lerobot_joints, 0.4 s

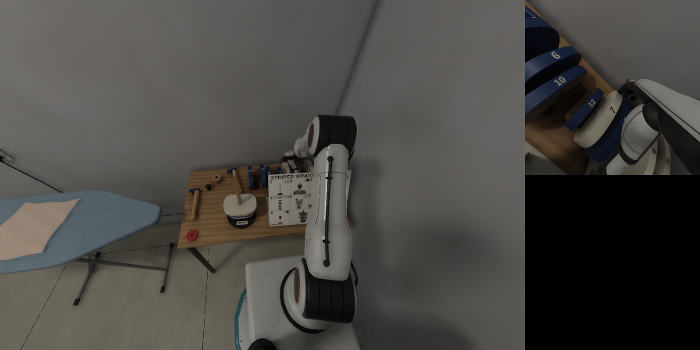R joints 13 48 92 16 15 -43, 720 -129 87, -15 -12 -98, 98 10 -16, 136, tips 21 -41 161, 30 172 159, 6 173 161, -18 174 155, -41 170 127. Torso joints 578. Base. Camera 19 146 920, 64 -8 -77, -13 -99 0
{"j1.pos": 13.2, "j2.pos": 48.0, "j3.pos": 91.6, "j4.pos": 15.5, "j5.pos": 15.3, "j6.pos": -43.2, "grip.pos": 100, "thumb_x.pos": 21.5, "thumb_y.pos": -41.4, "thumb_z.pos": 160.7, "index_x.pos": 30.1, "index_y.pos": 172.4, "index_z.pos": 159.4, "middle_x.pos": 6.0, "middle_y.pos": 173.0, "middle_z.pos": 160.9, "ring_x.pos": -17.9, "ring_y.pos": 173.9, "ring_z.pos": 155.3, "little_x.pos": -41.1, "little_y.pos": 170.0, "little_z.pos": 127.3, "t1.pos": 577.7, "forward.pos": 0.0, "left.pos": 0.0, "turn_left.pos": 0.0}

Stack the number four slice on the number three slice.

{"j1.pos": 13.1, "j2.pos": 49.8, "j3.pos": 91.5, "j4.pos": 19.4, "j5.pos": 13.1, "j6.pos": -46.0, "grip.pos": 100, "thumb_x.pos": 21.5, "thumb_y.pos": -41.5, "thumb_z.pos": 160.6, "index_x.pos": 30.1, "index_y.pos": 172.4, "index_z.pos": 159.4, "middle_x.pos": 6.0, "middle_y.pos": 173.0, "middle_z.pos": 160.9, "ring_x.pos": -17.9, "ring_y.pos": 173.8, "ring_z.pos": 155.4, "little_x.pos": -41.8, "little_y.pos": 170.5, "little_z.pos": 126.9, "t1.pos": 577.8, "forward.pos": -0.1, "left.pos": -0.1, "turn_left.pos": 0.0}
